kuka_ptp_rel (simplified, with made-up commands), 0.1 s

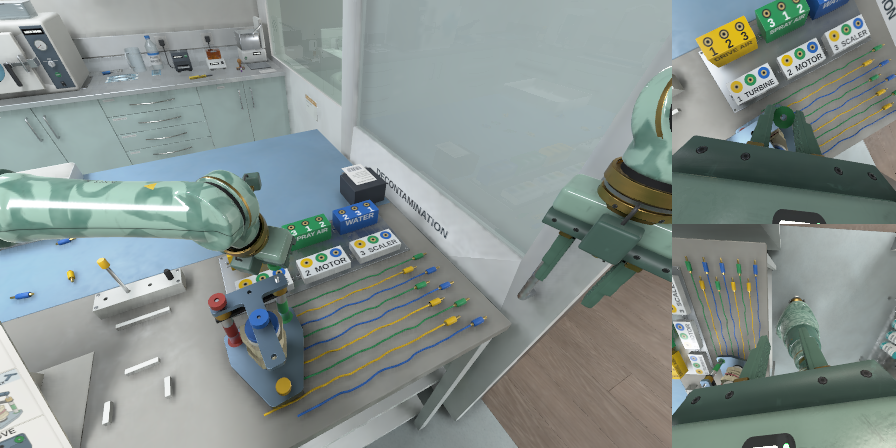R joints 131 67 -115 130 143 -108 144, 327 -283 319, -1 0 -100, -76 -65 1, 41. L joints 93 38 -99 120 86 -86 97, 459 111 210, 43 -12 -90, -26 -96 0, 27. Torso joints 461. Base. Head 0 42. Camera 115 0 605, 74 0 -67, 0 -100 0

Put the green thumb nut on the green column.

L: PTP_REL {A1 -0.95, A2 0.26, A3 -0.40, A4 0.41, A5 -1.46, A6 0.36, A7 0.37}
L: GRIP(19.3)
